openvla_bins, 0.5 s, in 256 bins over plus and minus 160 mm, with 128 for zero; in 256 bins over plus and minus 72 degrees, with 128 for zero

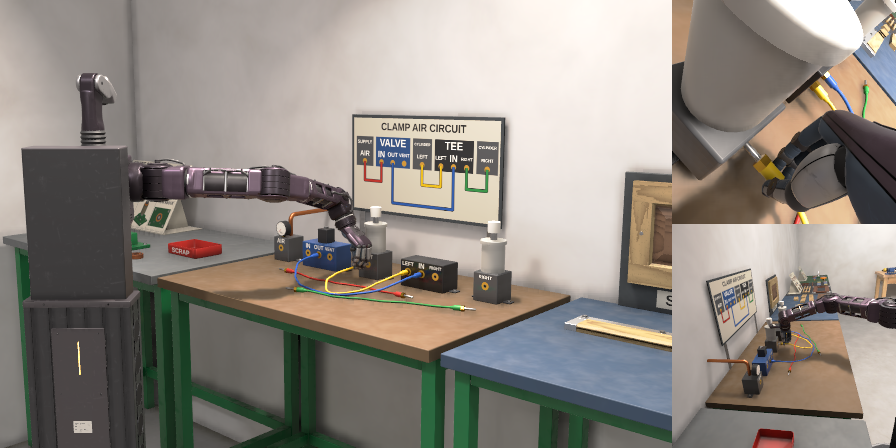R 67 120 2350, -11 96 25, 83 23 -51, 7, tips 14 29 105, 17 51 106, 4 47 105, -11 43 103, -23 43 92. Base. Camera 549, 0 -99 -16

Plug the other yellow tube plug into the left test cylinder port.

133 127 133 128 128 128 0 128 128 128 128 128 128 128 128 128 128 128 128 128 128 128 128 128 128
